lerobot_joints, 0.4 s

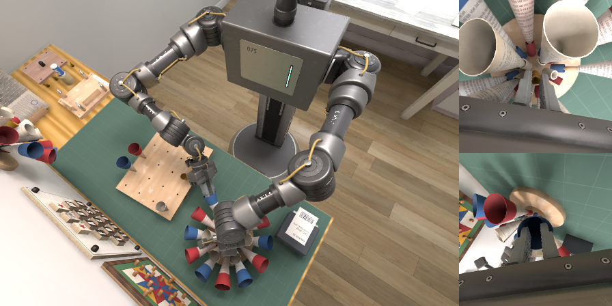R joints 81 28 -99 111 -30 -35 57, 573 -10 115, 54 57 -62, -81 14 -57, 18. L joints 95 4 -117 50 -66 22 82, 673 121 82, 5 -9 -99, -86 -51 0, 14. Torso joints 713. Base. Camera 665 190 925, -32 -25 -91, -49 87 -7
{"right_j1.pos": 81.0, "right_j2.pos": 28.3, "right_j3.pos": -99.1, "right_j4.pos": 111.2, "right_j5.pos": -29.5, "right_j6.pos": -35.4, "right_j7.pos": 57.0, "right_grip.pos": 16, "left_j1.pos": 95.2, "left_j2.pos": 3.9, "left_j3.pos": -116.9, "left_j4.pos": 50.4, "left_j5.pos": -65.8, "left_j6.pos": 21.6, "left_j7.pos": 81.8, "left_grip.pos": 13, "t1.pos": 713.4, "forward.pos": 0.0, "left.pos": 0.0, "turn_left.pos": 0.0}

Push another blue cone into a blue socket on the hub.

{"right_j1.pos": 79.9, "right_j2.pos": 25.9, "right_j3.pos": -98.9, "right_j4.pos": 107.4, "right_j5.pos": -28.8, "right_j6.pos": -34.5, "right_j7.pos": 55.8, "right_grip.pos": 18, "left_j1.pos": 94.9, "left_j2.pos": 3.7, "left_j3.pos": -117.2, "left_j4.pos": 50.0, "left_j5.pos": -65.8, "left_j6.pos": 21.8, "left_j7.pos": 81.5, "left_grip.pos": 9, "t1.pos": 713.2, "forward.pos": 0.0, "left.pos": 0.0, "turn_left.pos": 0.0}
